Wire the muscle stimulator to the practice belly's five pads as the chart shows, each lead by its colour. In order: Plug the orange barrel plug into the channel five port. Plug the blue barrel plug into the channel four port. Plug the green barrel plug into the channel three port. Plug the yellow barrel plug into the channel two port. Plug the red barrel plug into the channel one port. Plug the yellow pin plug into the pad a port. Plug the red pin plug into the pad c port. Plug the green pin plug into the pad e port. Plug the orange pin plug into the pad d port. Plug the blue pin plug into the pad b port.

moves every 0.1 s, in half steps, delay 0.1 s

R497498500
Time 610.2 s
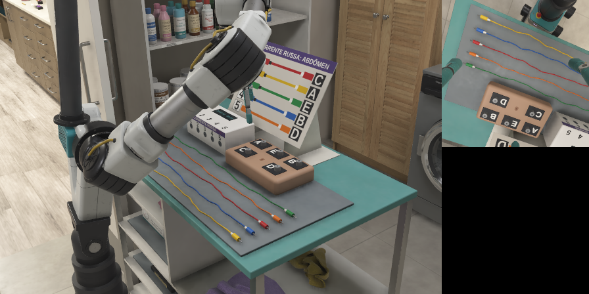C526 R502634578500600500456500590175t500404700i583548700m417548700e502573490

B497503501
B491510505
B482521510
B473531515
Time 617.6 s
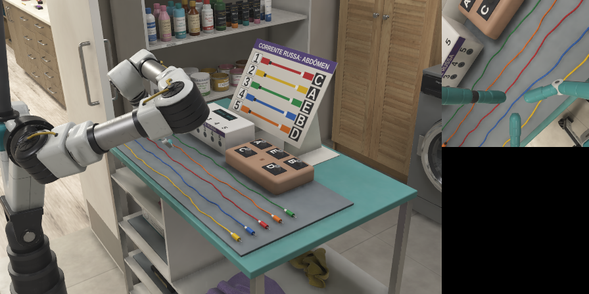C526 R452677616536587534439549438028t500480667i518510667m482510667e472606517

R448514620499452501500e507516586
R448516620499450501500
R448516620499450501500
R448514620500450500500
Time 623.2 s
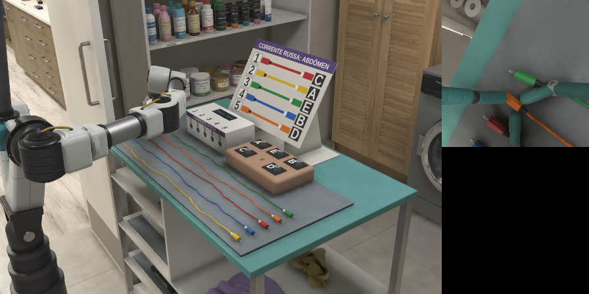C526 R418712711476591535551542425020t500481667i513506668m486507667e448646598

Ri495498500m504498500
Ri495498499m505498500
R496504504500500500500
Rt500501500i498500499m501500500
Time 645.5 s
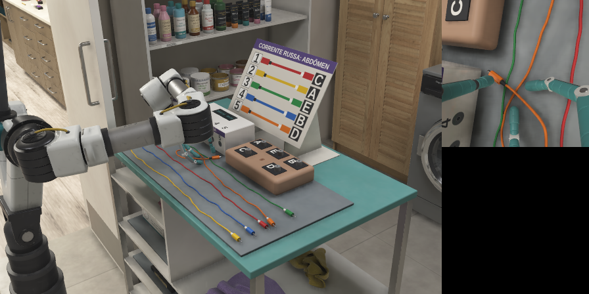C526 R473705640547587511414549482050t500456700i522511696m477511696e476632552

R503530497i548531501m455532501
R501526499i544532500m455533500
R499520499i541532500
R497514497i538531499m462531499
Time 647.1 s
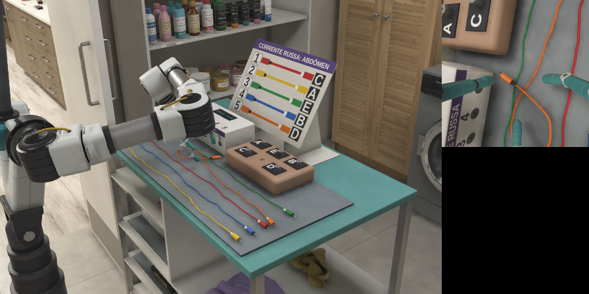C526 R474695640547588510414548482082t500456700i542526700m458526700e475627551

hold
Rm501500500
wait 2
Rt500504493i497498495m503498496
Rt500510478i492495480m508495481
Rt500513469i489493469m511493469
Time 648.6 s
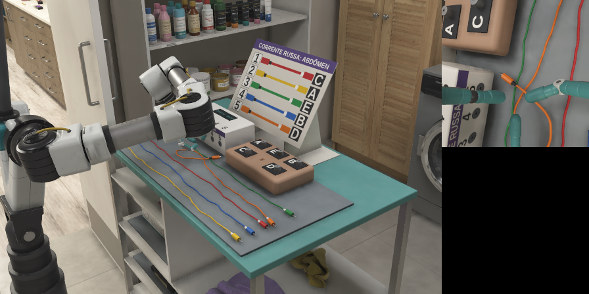C526 R474695640547588510414548482029t500478666i518510666m482510666e475627551

Rt500498502i501501502m499501502
Rt500502500i498499500m502499500
Rt500500501i501501501m498501501
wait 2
R501498501t500503501i498499501m503498501
R506500500500502500500t500504498i496497498m504497498
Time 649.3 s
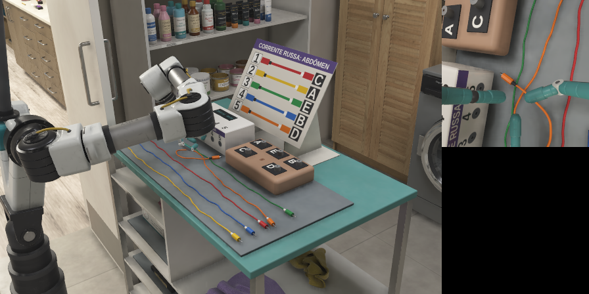C526 R474695640547588510414548482027t500480668i517510667m482510667e475627551

R517504500500506503500t500502500i499499500m501499500
R527510501500512503500t500503499i497498499m503498499
R535518504499516504500t500500501i500500501m500500501
R538524507499518504500i500500501
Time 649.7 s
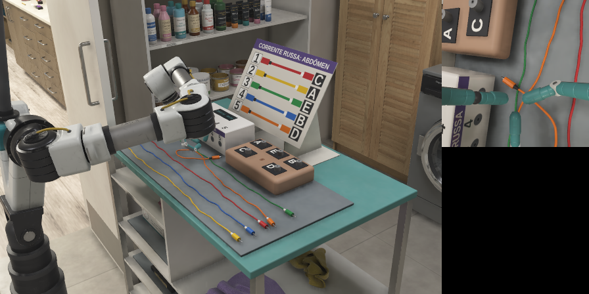C526 R477696640546588508413547485020t500484667i514508666m486508667e475628551

R535528510500518506500
R534530511500516506500
R530530510500516506500
R527526510500514503500
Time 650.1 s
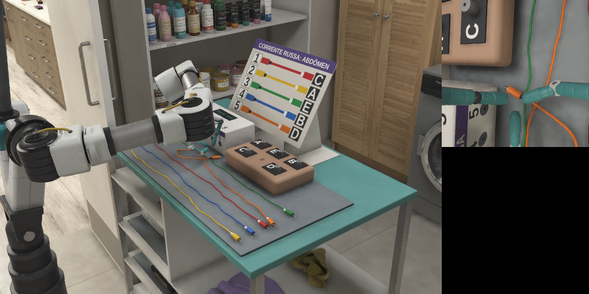C526 R484702641543590503410543495021t500483667i515508667m485508667e475632553

R518518507500510503500
R510510504
R503504503
hold
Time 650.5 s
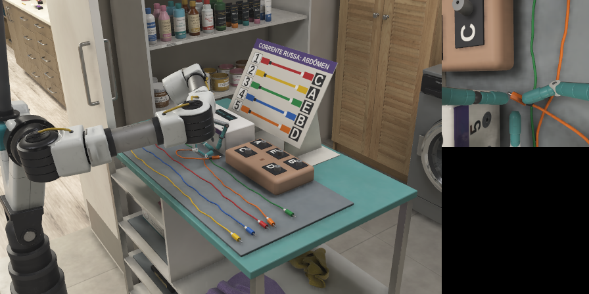C526 R487705642542591500409542499021t500483667i515508667m485508667e475633555

R499498501
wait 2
R497506500
R497514500
R497524500
R499528501
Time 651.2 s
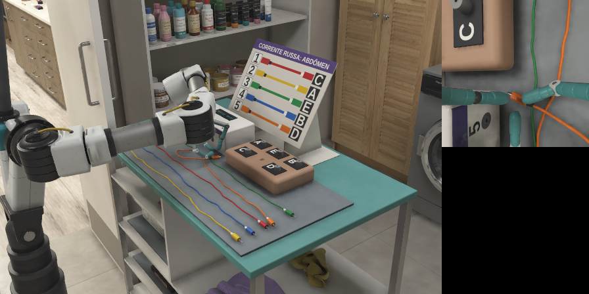C526 R487706642542591501409542499021t500483667i515508667m485508667e475634555

R497526503
R496524501
R496518501
R497514500
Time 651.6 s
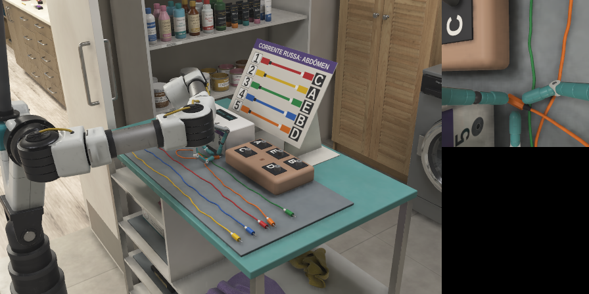C526 R487710642542591501409542499021t500483667i515508667m485508667e475636555

hold
hold
Ri501502502
Rt500500501
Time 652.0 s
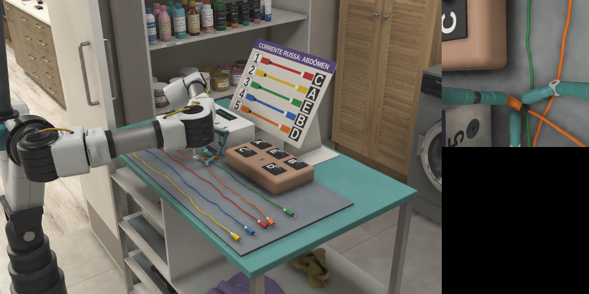C526 R487712642542591501409542499021t500483667i515507666m485508667e475637555

Ri501503502
hold
hold
Rt500505500i496499501m504498500
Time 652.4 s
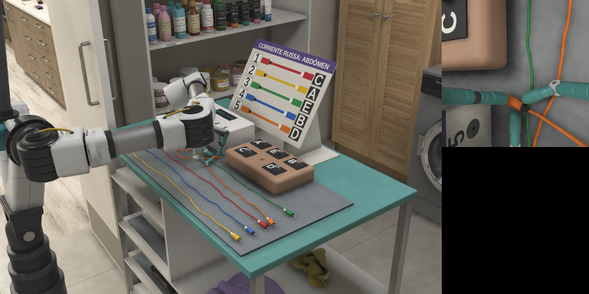C526 R487711642542591501409542499021t500483667i515508666m485508667e475637555

hold
Rm504498500
Rt500505500i500501500m504498500
Rm500501500
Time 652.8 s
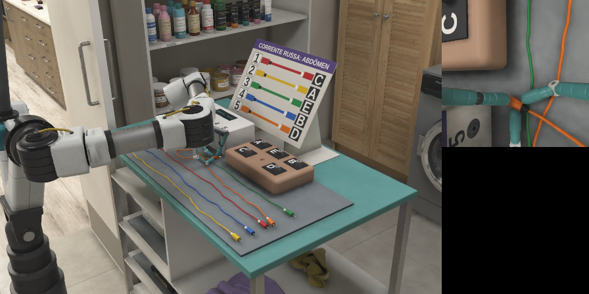C526 R487711642542591501409542499016t500486667i514507667m488507668e475637555

Rt500504501
Rt500504500m499500499
Rt500504501
Rt500504500
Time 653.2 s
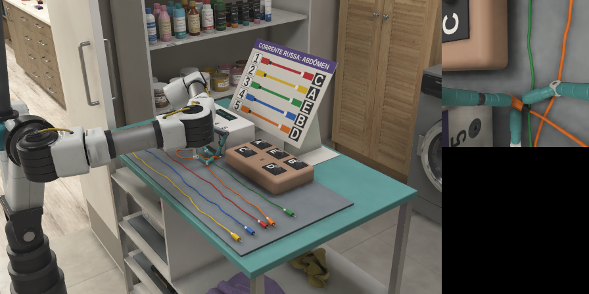C526 R487711642542591501409542499015t500489667i514509667m488507667e475637555

hold
Rt500505500
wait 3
Rt500505500
hold
hold
Rt500505500
hold
Rt500501499i499499499m502499499
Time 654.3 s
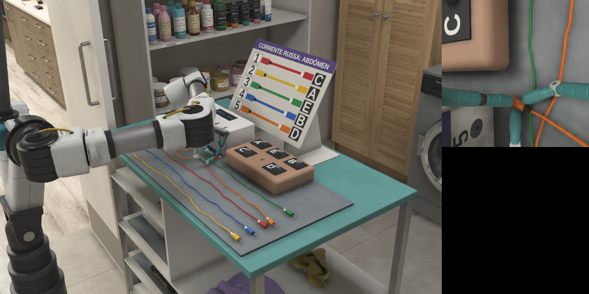C526 R487711643542591501409542499013t500491667i514509667m488507667e475637555

Rt500503498i495497498m505497498
Rt500505497i493495496m507496496
Rt500506498i493496497m507496497
hold
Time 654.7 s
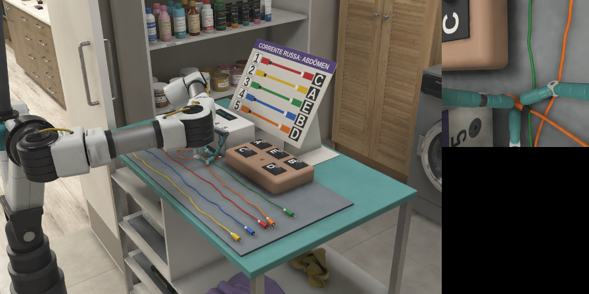C526 R487711643542591501409542499010t500492665i513506666m489506666e475637555

hold
hold
hold
hold
hold
